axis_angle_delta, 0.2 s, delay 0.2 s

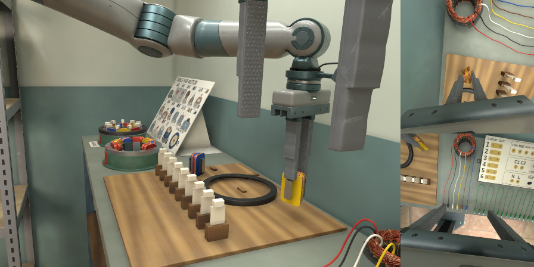R 467 -236 285, 0 1 -100, 0 -100 -1, 128. L 703 37 120, 1 0 -100, -95 -30 -1, 24. Base. Camera 286 -477 331, 36 91 -21, 93 -37 3

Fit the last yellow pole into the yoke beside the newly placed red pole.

right position: -0.1 0.1 0.0; rotation: -0.84 -0.54 0.00 0.2
left position: -5.3 11.2 3.6; rotation: -0.01 0.01 1.00 14.5; gripper: 1.3
base: 0.0 0.0 0.0
